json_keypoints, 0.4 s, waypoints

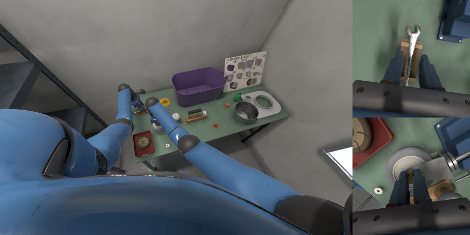R 468 231 111, 0 0 -100, 99 11 0, 13. L 608 411 75, 14 -26 -95, -88 -48 0, 32. Base. Camera 97 14 853, 51 11 -85, 21 -98 0
{"right": {"points": [468.6, 231.7, 231.2, 451.5, 229.5, 111.3, 484.6, 233.2, 111.1]}, "left": {"points": [590.6, 442.4, 189.2, 584.6, 398.3, 74.8, 630.5, 423.1, 74.7]}, "base": [0.0, 0.0, 0.000]}

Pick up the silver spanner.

{"right": {"points": [467.7, 231.6, 230.8, 446.1, 229.2, 110.8, 490.2, 233.7, 110.9]}, "left": {"points": [591.0, 442.7, 176.5, 585.0, 398.6, 62.1, 630.9, 423.4, 62.0]}, "base": [0.1, 0.0, 0.000]}
